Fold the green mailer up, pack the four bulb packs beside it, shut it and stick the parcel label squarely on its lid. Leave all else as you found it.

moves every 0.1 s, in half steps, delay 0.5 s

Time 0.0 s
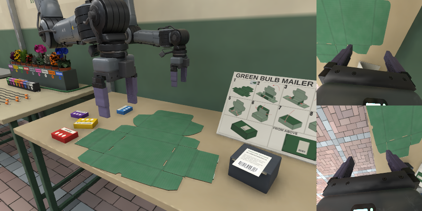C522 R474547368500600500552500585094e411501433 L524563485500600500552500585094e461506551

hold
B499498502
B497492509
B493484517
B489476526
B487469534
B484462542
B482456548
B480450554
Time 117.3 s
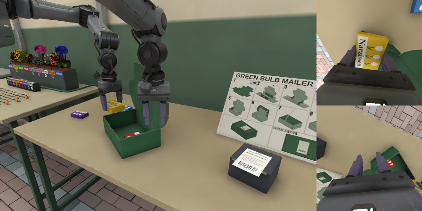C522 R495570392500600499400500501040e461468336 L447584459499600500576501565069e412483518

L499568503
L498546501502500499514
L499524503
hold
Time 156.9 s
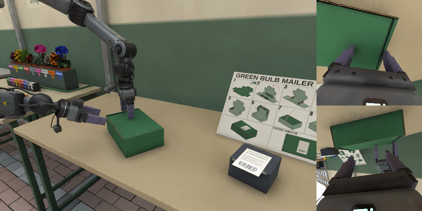C522 R441580429578544544451500587090e379520330 L460593462497600505452494588084e413481491

R602480443470488477500 L505432507498526501460
R604484442470488477460 L505434509498534501460
R604484442468488478472 L506436510498536501500e508450525
R604484441468488478500 L506436510499536503460
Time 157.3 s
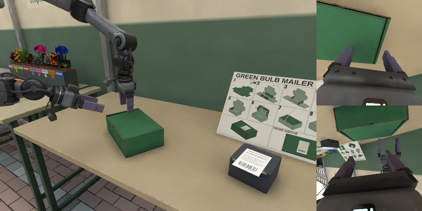C522 R444564423579544542450507586090e382517321 L460584463496600507452492587084e414476497

R602484441468488478500e557458469 L506434510496536501463
R602486441468490478500e552458473 L506434510496534501500
R602484443468490478500 L507434512498534501500e505436518
R602482443468488478500 L508436510498536501500e503430514
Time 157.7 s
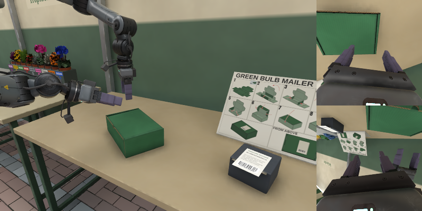C522 R465558410582540540446534577050e395510311 L461569465498600506470493595077e415467505

R602482441468488478500 L507436512498536501500e504426509
R602484441469488480500 L507436512496536501500e499434513
R601486444469488480500 L509434512496536501500e494444513
R602484441468488478500 L506436510498534501500e493442509
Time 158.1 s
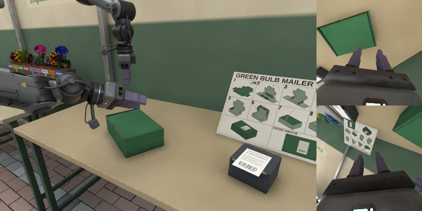C522 R488555397585536538448561560036e407500305 L463554467499600505497495600044e415456510

R602482441468488478500 L506438510498534501500e493434503
R600484442468488478500 L506442510498532501500e491444504
R597484445471490479500 L505448509498526501500
R590486450471490481500 L505458509498522501500
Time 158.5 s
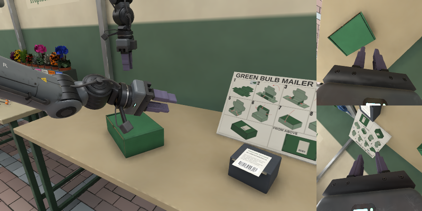C522 R511551385587530538455581538036e416493302 L464539470500600503525497597026e416440513

R574488458476492483500 L503466507498520501500
R556490468482494488500 L501472504498516501500
R530496482489496494500 L501486502500508500500
hold
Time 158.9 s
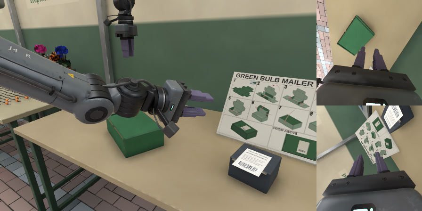C522 R534547371589525539468594512036e423489304 L466525472500600501549499587026e414427515

L499500498
L500500500
hold
hold
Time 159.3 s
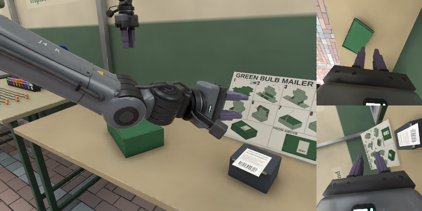C522 R551545362589521541480598493036e430488310 L467517474500600500562500579026e412422516

hold
R499502498
hold
hold
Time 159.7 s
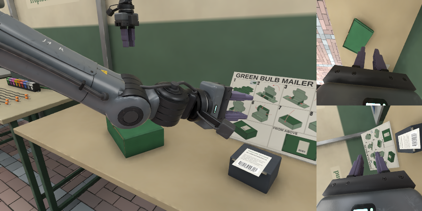C522 R552544361589521541481598491036e431488310 L467517474500600500562500578026e412422516

hold
R500502500 L500502500
R500510500e502508499 L500510500e499508498
R500522500e501520497 L500522500e499520498
R498532501e499532498 L499532498e500532500
R498540501e498540501 L500540500e500540500
R500548500e500546506 L500548500e502546499
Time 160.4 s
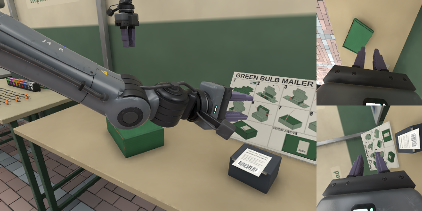C522 R552545361589521541481598491036e431488310 L467517474500600500562500578026e412422516

R500550500e501546508 L500550500e502548499
R500540500e501540502 L500542500e500540500
R500538500e499538498 L500538500e500536500
R502538499e500540500 L500538500e500538500
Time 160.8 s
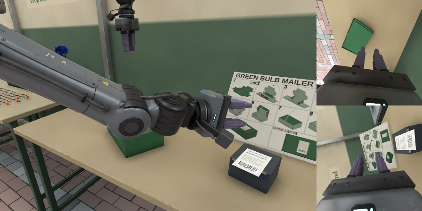C522 R552550361589521541481598491036e431492310 L467523473500600500562500578026e412426516

R500540500e500540500 L500540500e500542500
R500538500e499538498 L500538500e500540500
R500538500e500540500 L500538500e500540500
R500538500e500538500 L500536500e500538500
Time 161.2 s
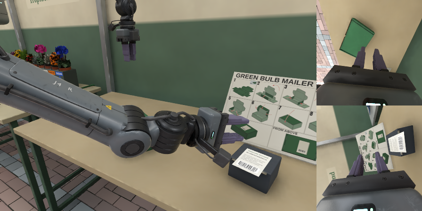C522 R552560361589521541481598491036e431502312 L467533474500600500562500578026e412436516

R500540500e500538500 L500540500e500538500
R500540500e500540500 L500540500e500540500
R500540500e500540500 L500540500e500540500
R500538500e499538498 L500538500e500538500
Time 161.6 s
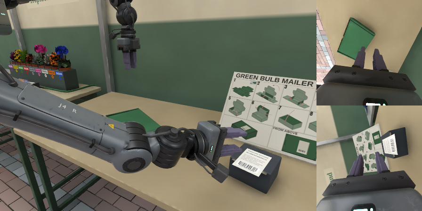C522 R552569361589521541481598491036e431511312 L467542473500600500562500578026e412445516

R500538500e499538498 L500538500e500538500
R500540500e500540500 L500540500e500540500
R500540500e500540500 L500540500e500540500
R500538500e499538498 L500538500e500540500
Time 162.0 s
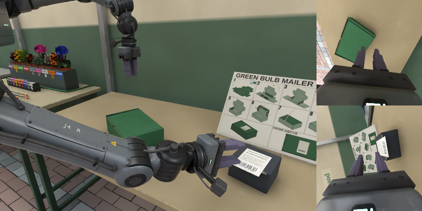C522 R552578361589521541481598491036e431519312 L467551473500600500562500578026e412454516

R500532500e500536496 L500534500e500536500
R500524500e499528492 L500524500e498528501
R500512500e500516494 L500512500e498516501
hold
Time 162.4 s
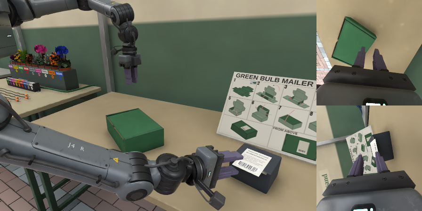C522 R552587361589521541481598491036e431528312 L467559473500600500562500578026e412462516

hold
hold
hold
R500502500
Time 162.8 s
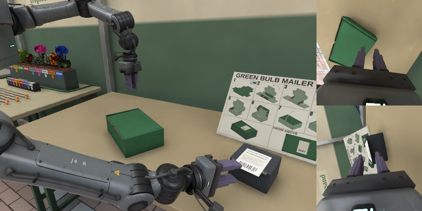C522 R552593361589521541481598491036e431536311 L467566474500600500562500578026e412470516

R508504503
R517506511
R526508518501502502500
R536510520
R535508519
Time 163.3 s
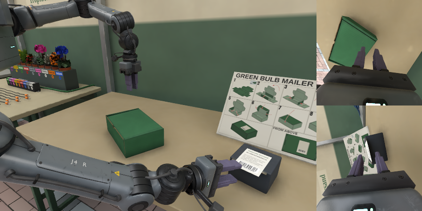C522 R552593361589521541481598491036e431536310 L467566474500600500562500578026e412471516

R527504513
R516502507500500500464
hold
hold
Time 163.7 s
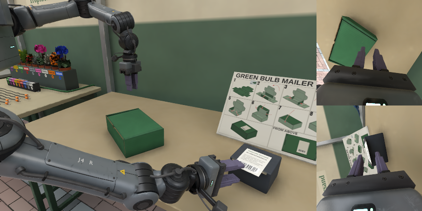C522 R555595363589521541481598492036e433538314 L467566473500600500562500578026e412471516

hold
hold
hold
hold
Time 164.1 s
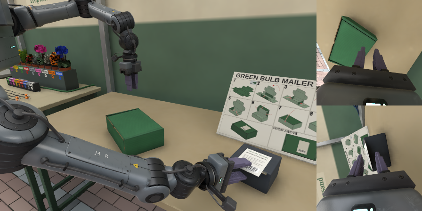C522 R561596366589521541481598492036e437539322 L467566474500600500562500578026e412471516

hold
R497510499
R497504497
R493496494
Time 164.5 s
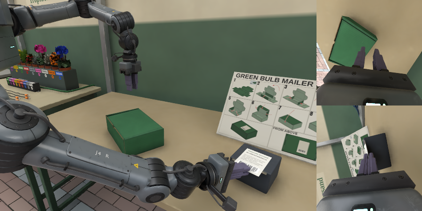C522 R561595366589521541481598492003e437539322 L467566473500600500562500578026e412471516

R489486489
R488472485
R487462484
R482456481
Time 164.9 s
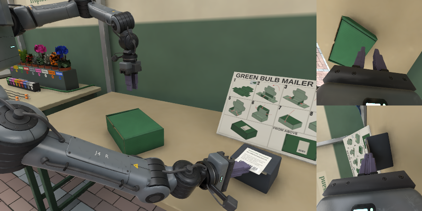C522 R561594366589519541483598493000e437539322 L467566474500600500562500578026e412471516

R475452475
R469450471
R468452467
R459466488500500500500
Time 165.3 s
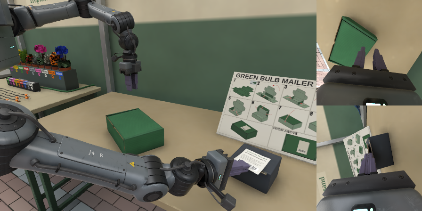C522 R559591364589521540481598492000e436537316 L467566473500600500562500578026e412471516

R447484525500504500500
R434500556500506500500
R421504573500506500500e486504491
R416502576500508500500
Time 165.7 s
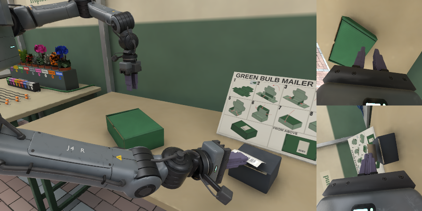C522 R554580359589521540481598492000e431530304 L467566473500600500562500578026e412471516

R416502576500508500500 L500500500
R414502578500508500500
R413502579501508502500
R413504579501508502500 L498500501
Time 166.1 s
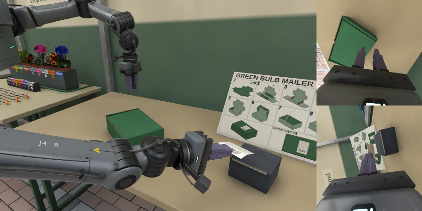C522 R543576363590521538480598492000e426526297 L467566473500600500562500578026e412471516

R414502578500508500500e494556545
R414502578500508500500
R414502578500508500500
R414504578498508501500 L498502501
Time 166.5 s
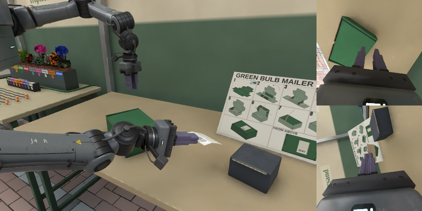C522 R524576380592522532479598493000e423530298 L467566474500600500562500578026e412471516

R413502579498508501500
R413502579500508500500e426592602
R414502578500508500500e384596609
R415504574500508500500e367578612
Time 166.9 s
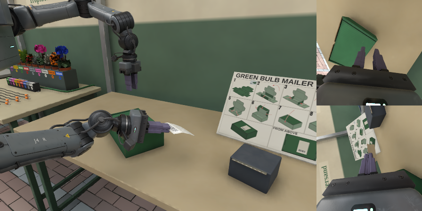C522 R504576397594523527478597495000e421542307 L466566474500600500562500578026e412471516

R420500570499508498500e370552608 L498500501
R430500562497508499500e382530595
R443500552500506500500e399512578
R464500533e432502550
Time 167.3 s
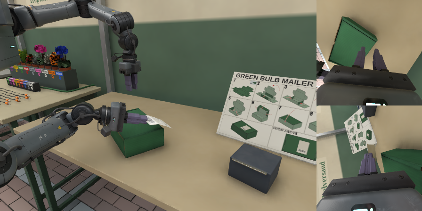C522 R485577415595524522476597496000e411561327 L466566474500600500562500578026e412471516

R485500512
hold
L502500499
hold
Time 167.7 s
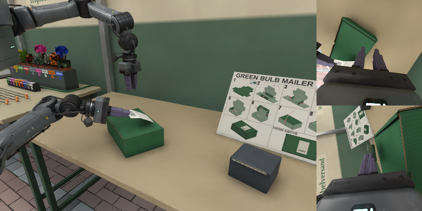C522 R467578430596525515476597496000e383574350 L466566474500600500562500578026e412471516

hold
R500514500e482500505 L512516476
R500528500500502500500e468498506 L523532448
R497538497e477498502 L531544424
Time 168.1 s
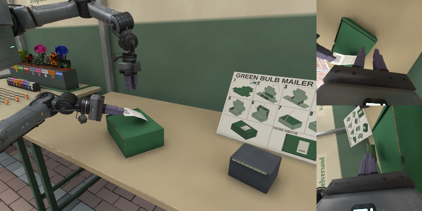C522 R462577434596524514476597497000e374574356 L466566474500600500562500578026e412471516

R497542497 L538550415
R499538496 L541558411
R497530497 L538562416500502500500
R495520498 L529566435
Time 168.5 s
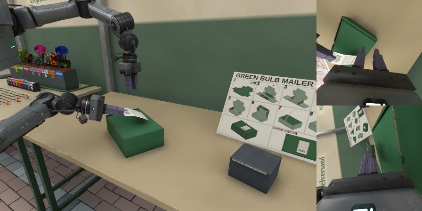C522 R462579435596524515476597497000e373574356 L467567472500600500562500578026e413472515

R496512500 L518566459
L508552482
R499500503500500500513 L503536497
R501500502 L503516501
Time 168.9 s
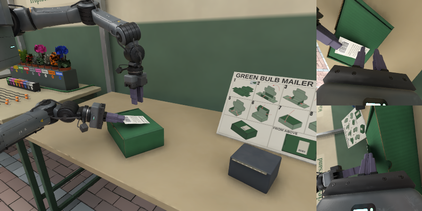C522 R462587434596524513476597497000e370574356 L475579454500600500562500578026e422481497

L501512502
hold
hold
hold
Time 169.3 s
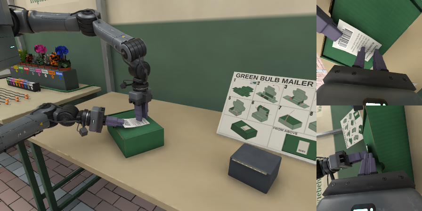C522 R461590434596524514476597497000e370574355 L479592444499600500563500578026e425492483

R497500499
R491496499
R481494496 L498506501
R470494494 L493496498e500490504
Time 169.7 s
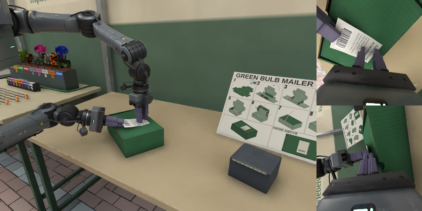C522 R461590434596524513476597497011e369574356 L480593444500600501563499578026e425492482

R461496489 L486486492e501482508
R457496478e475494473 L470486484e498484518
R460492462 L457494478e499492520
R474492439e474484439 L467512481e498502511
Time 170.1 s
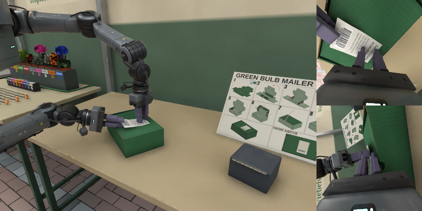C522 R461590434596524513476597497013e369574355 L480593444500600501563500578025e425492482

R491494422500500500527e468482429 L481526490
R507492412e480478420 L493516494
R517494410499500498540 L497508497
R519498417499500498540 L492496495
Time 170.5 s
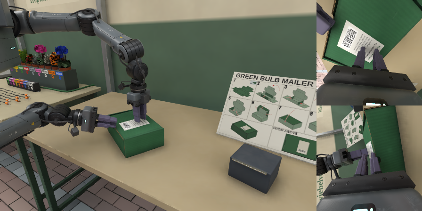C522 R453589431596524514476597497013e364573352 L476592442500600500563500578026e425490484

R516500431500500500540 L483486489
R507500463500500500540 L470486484
R503500490500500500540 L462496478
R500500500500500500532 L466512485
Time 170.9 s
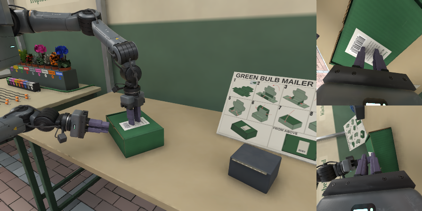C522 R450587415596525514475597497013e359569337 L471594440500600501563499578026e424491486

R500500500 L479524491
L493518494
L497506497
L497494497
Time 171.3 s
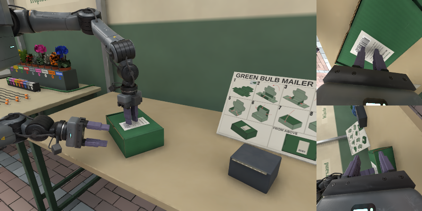C522 R453586401596524514476597497062e361565323 L468592437500600500563500578026e424489487

L497478499498500501540
L504452505498500501540
L510430513500500500540e496450512
L511418524500500500540
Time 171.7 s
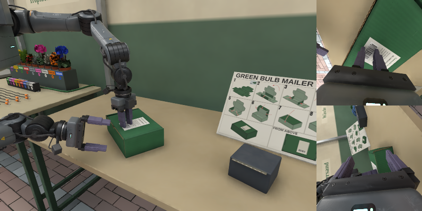C522 R453586401596524514476597497094e361565323 L463594435500600501563499578026e424491488

L510414532500500500540
L506422538501500502534e486446529
L504436537e483442524
L501458530e486456518
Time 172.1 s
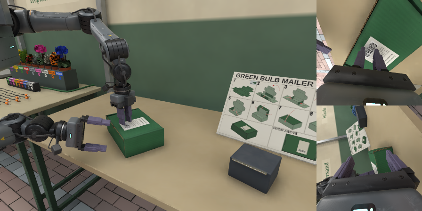C522 R453587401596524514476597497094e361565323 L463589435500600500563500578031e424488489

L498476518e491478514
L498490507e496490506
hold
hold
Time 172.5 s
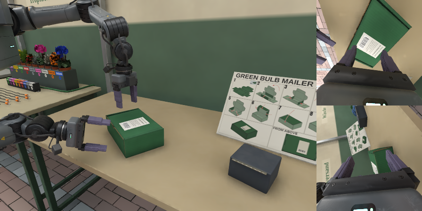C522 R453587401596524514476597497094e361565323 L465570442500600500563500578078e422476495

hold
hold
hold
hold
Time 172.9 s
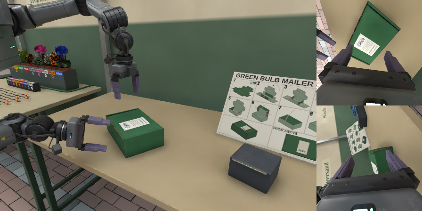C522 R453587401596524514476597497094e361565323 L465564446500600500563500578094e419469498

hold
hold
hold
hold
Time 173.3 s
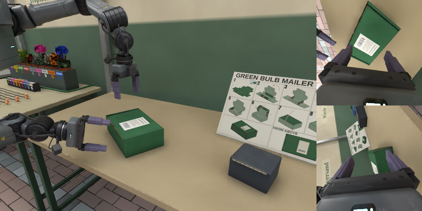C522 R453587401596524514476597497094e361565323 L465564446500600500563500578094e419469498

hold
hold
hold
hold
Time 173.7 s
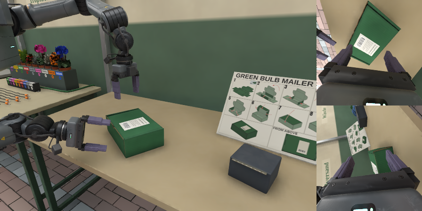C522 R453587401596524514476597497094e361565323 L465564446500600500563500578094e419469498

done
